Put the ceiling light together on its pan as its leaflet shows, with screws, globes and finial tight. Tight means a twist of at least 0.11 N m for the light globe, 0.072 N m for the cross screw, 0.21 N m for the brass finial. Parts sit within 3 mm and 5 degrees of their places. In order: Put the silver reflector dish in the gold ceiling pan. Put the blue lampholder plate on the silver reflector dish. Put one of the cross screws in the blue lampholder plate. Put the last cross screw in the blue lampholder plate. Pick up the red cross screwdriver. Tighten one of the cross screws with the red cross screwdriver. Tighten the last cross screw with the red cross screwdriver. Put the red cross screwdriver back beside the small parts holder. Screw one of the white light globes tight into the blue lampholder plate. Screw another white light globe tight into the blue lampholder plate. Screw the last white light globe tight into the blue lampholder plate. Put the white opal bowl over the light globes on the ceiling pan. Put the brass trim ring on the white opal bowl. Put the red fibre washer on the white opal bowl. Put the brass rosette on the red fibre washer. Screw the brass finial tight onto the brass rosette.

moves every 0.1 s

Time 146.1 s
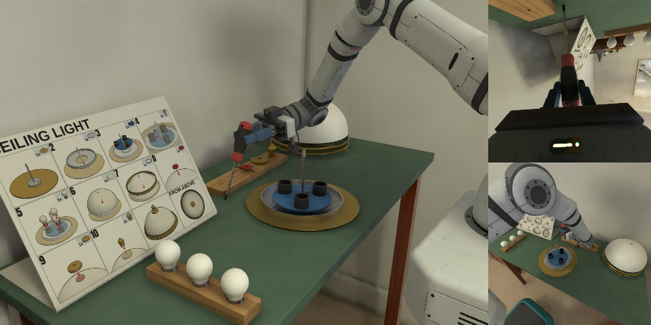C522 R497590505419514444557500418034e570511484

R515517511516500478505
R514513510516500477500
R514509508515500478500
R512508508515500478505
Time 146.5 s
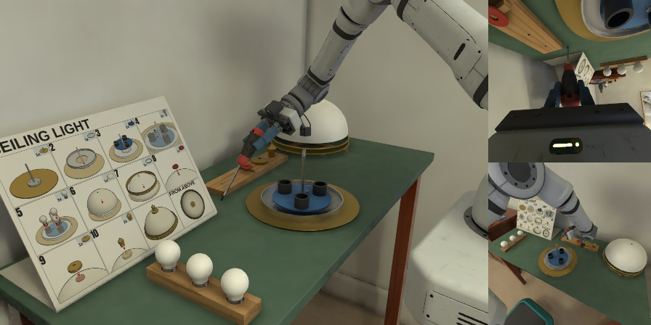C522 R504597510431555452557500418032e572501479

R511509508515500478500
R510507508514500479500
R507504505509500487500
R503502502
